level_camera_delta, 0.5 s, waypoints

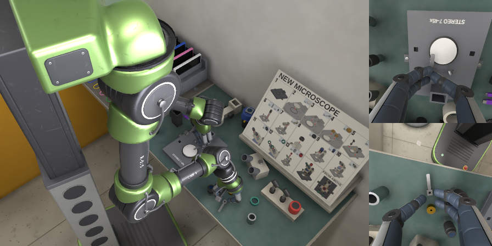R 146 1218 624, -6 100 4, -85 -7 53, 15, tips 0 -17 145, 12 15 147, -12 15 147. L 65 1201 863, 6 99 -9, -63 11 77, 0, tips 0 8 144, 12 -4 146, -12 -7 147. Base. Camera 1991, 0 78 63, 100 0 0

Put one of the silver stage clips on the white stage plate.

R499500499500500500501t500500500i500501500m500501500 L499501501500500500500t500483491i500513493m500516492 B500500500
